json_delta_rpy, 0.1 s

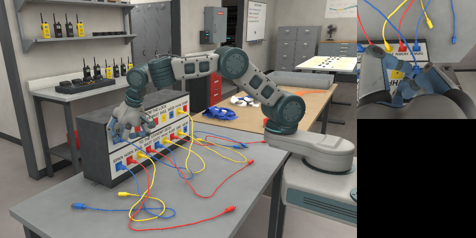R 683 309 192, 41 -1 -91, 67 68 29, 25, tips 0 -25 127, -23 0 98, 0 19 156, -20 0 156. Base. Camera -6 963 571, 54 -78 -31, -83 -56 -2

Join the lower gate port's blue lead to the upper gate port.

{"arm": {"position": {"x": 1.0, "y": -0.8, "z": 0.0}, "grip": 0.06}}
